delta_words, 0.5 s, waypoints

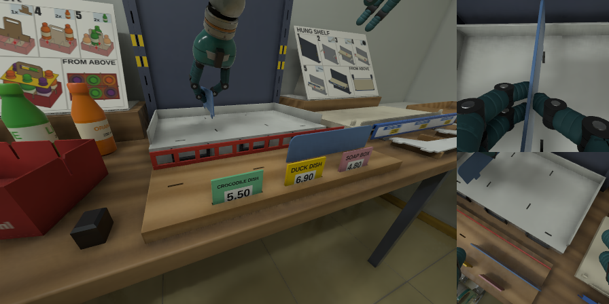R 251 -108 348, -46 82 34, 59 -1 81, 126, tips 0 -75 146, 12 74 147, -12 74 147. L -58 42 435, -27 82 51, 94 11 33, 0, tips 0 6 144, 12 -7 146, -12 -7 146. Base. Head -19 26. Camera 141, 0 44 90, 100 0 0

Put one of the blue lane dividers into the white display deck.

R right 0t500500500i500500500m500500500 L left 1 down 19 away 5 ccw 4t500469478i500527484m500526484 B500500500
